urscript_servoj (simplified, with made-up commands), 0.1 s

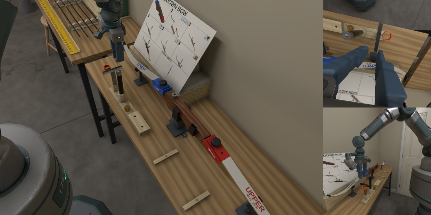R joints -52 44 88 0 48 40, 411 489 203, 0 0 -100, -22 97 0, 24. Torso joints 258. Base. Camera 389 -381 843, 17 63 -76, 97 -23 3
servoj([-0.9110, 0.7614, 1.5310, -0.0059, 0.8461, 0.6894])
rq_move(187)
set_torso([0.258])
set_base([0.000, 0.000, 0.0000])

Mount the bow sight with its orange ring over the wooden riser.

servoj([-0.9297, 0.7949, 1.5318, 0.0124, 0.8069, 0.6136])
